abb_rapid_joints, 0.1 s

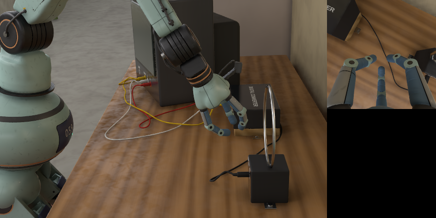R joints 30 34 101 61 32 13, 537 -209 101, 47 19 -86, -1 -97 -23, 28, tips 0 -22 147, 19 11 147, -19 11 147. Torso joints 252. Base. Camera 480 -1315 569, -9 93 -35, 100 8 -6
MoveAbsJ [30.0,34.2,100.5,61.1,32.1,13.3], vmax, fine, tool0;
g_MoveTo 27.6;
Set_thumb [0.0,-21.8,146.8];
Set_index [19.2,11.3,147.1];
Set_middle [-18.6,10.5,146.8];
Set_torso [252.3];
Set_base [0.0,0.0,0.0];

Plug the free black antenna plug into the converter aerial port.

MoveAbsJ [27.9,35.2,97.7,56.5,32.8,10.6], vmax, fine, tool0;
Set_thumb [0.0,-21.9,146.8];
Set_index [19.2,11.5,147.0];
Set_middle [-18.5,10.4,146.9];
Set_base [-0.1,0.0,0.0];
